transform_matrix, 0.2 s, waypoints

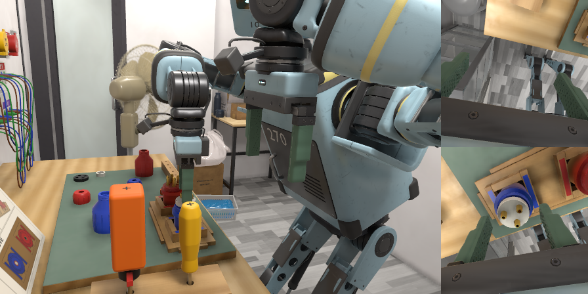R 423 105 124, 0 0 -100, -18 -98 0, 62. L 360 333 256, -1 0 -100, 0 -100 0, 110. Base. Camera 593 705 383, -37 -90 -25, -93 37 5
right matrix: 0.984 -0.179 0.001 0.423 -0.179 -0.984 -0.001 0.105 0.001 0.001 -1.000 0.124; gripper: 0.062
left matrix: 1.000 -0.001 -0.014 0.360 -0.001 -1.000 0.003 0.333 -0.014 -0.003 -1.000 0.256; gripper: 0.110
base: 0.000 0.000 0.000

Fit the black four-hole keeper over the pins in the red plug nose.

right matrix: 0.987 -0.162 0.001 0.440 -0.162 -0.987 -0.001 0.073 0.001 0.001 -1.000 0.154
left matrix: 1.000 -0.001 -0.014 0.360 -0.001 -1.000 0.004 0.332 -0.014 -0.004 -1.000 0.256
